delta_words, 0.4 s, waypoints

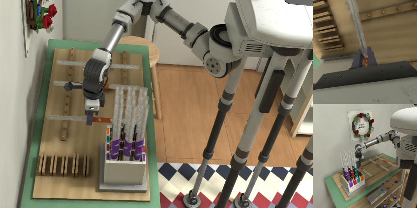R -79 1262 1210, -5 100 -5, -11 5 99, 15. Base. Camera 1366, 9 69 72, 99 -13 0

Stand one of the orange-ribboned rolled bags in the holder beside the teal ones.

R right 16 up 64 near 7 tipnear 16 ccw 15 tipleft 14 close 2 B500500500
